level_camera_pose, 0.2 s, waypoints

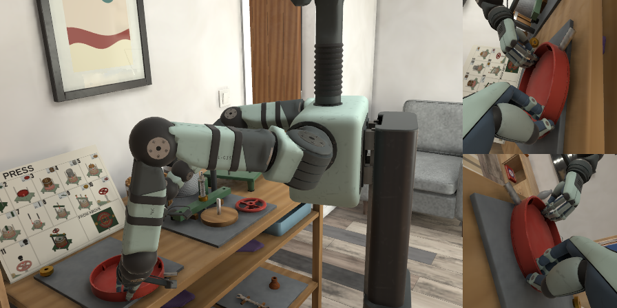R -278 617 1047, -30 95 -10, -23 -17 -96, 0, tips 12 35 103, 17 44 105, 3 46 105, -10 51 102. L -279 616 866, -30 95 10, 22 17 -96, 0, tips 13 -34 103, 18 -43 106, 6 -45 105, -10 -50 102. Base. Camera 643, -1 30 95, 100 5 0
R430654512470595490477483404000t500500500i500500500m500500500r500500500 L430654467470595510522517404000t500500500i500500500m500500500r500500500 B500500500

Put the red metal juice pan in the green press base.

R430646512471595491476483404000t506533478i499480489m501487493r500495498 L430645467470595510523518404001t505466478i497524487m498511494r501504498 B501500500
